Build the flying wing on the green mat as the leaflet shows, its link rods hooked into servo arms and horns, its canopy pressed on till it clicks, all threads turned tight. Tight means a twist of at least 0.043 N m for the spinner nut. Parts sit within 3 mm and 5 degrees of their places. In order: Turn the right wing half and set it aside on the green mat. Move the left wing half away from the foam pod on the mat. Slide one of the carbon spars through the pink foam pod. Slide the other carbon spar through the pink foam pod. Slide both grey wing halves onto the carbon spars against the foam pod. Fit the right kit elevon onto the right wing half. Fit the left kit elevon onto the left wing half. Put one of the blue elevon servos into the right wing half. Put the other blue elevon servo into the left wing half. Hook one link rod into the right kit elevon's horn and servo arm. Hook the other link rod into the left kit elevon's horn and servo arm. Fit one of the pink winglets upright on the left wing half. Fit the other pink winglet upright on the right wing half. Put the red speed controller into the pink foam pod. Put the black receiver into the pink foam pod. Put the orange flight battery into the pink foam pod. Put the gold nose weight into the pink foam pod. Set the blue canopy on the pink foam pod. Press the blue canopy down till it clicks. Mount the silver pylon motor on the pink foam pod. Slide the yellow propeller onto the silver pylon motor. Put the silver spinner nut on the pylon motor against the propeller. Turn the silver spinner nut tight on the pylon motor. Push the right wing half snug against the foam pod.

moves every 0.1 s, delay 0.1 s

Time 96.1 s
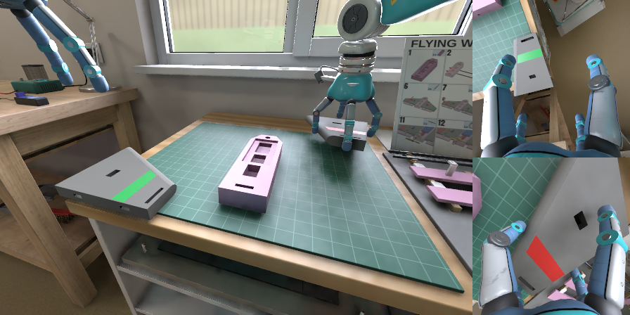C528 R559538360510599508594493468098t500443624i585500616m500555624r415500616e586464293 L439507309499600499520499402126t500573623i573500623m500427623r427500623e376451275 E503528

R499510499501501500500
hold
hold
hold
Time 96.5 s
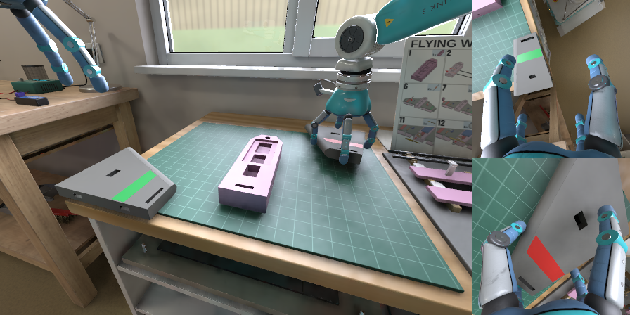C528 R559544359510599509594493467098t500443624i585500616m500555624r415500616e585467293 L439507309499600499520499402126t500573623i573500623m500427623r427500623e376451275 E503528

R499503500
R498508501500499501500t500503500m500495500
R497511501499499501500
R497509500t500502500m500496500
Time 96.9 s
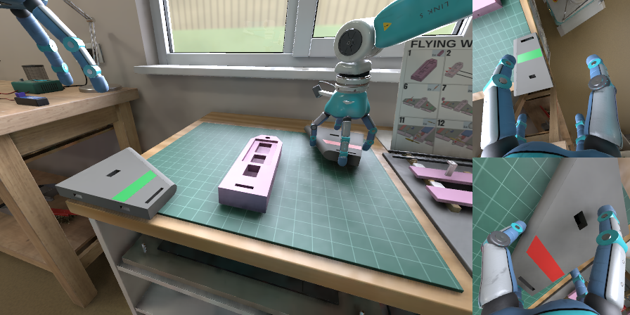C528 R559546360509599509594494468098t500443624i585500616m500554624r415500616e585468294 L439507309499600499520499402126t500573623i573500623m500427623r427500623e376451275 E503528

R498505499t500501500m500499500
Rt500499500m500501500
R500499499t500498500m500503500
Rt500496500m500504500
